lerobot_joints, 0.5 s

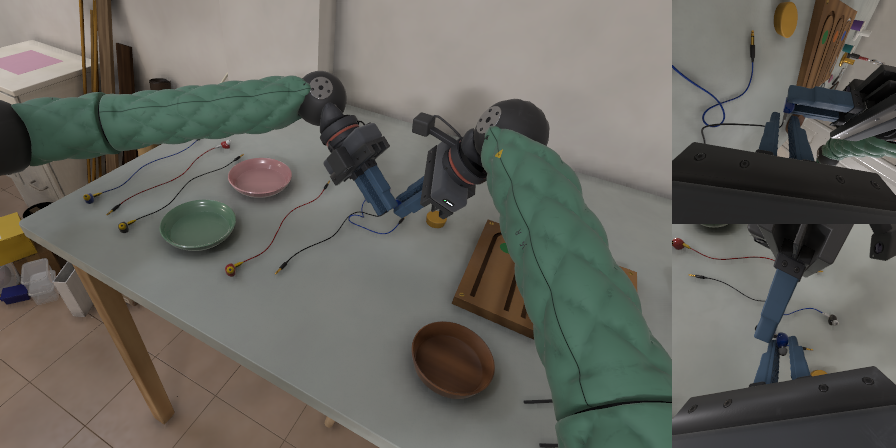R joints 70 19 -65 68 -85 80 -83, 945 45 71, -11 56 -82, 84 50 23, 15. L joints 64 33 -63 77 115 -68 -149, 916 63 75, -7 -82 -56, 6 -57 82, 14. Torso joints 601. Camera 468 -225 484, 57 50 -66, 69 -72 6
{"right_j1.pos": 70.3, "right_j2.pos": 18.8, "right_j3.pos": -64.8, "right_j4.pos": 67.5, "right_j5.pos": -85.0, "right_j6.pos": 79.9, "right_j7.pos": -82.6, "right_grip.pos": 13, "left_j1.pos": 64.3, "left_j2.pos": 32.7, "left_j3.pos": -62.5, "left_j4.pos": 76.8, "left_j5.pos": 114.5, "left_j6.pos": -68.0, "left_j7.pos": -149.0, "left_grip.pos": 13, "t1.pos": 600.7}

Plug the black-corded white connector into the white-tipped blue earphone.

{"right_j1.pos": 70.4, "right_j2.pos": 19.0, "right_j3.pos": -65.1, "right_j4.pos": 68.2, "right_j5.pos": -85.3, "right_j6.pos": 79.9, "right_j7.pos": -81.4, "right_grip.pos": 0, "left_j1.pos": 64.7, "left_j2.pos": 33.7, "left_j3.pos": -62.1, "left_j4.pos": 76.8, "left_j5.pos": 115.3, "left_j6.pos": -69.1, "left_j7.pos": -149.3, "left_grip.pos": 13, "t1.pos": 601.1}
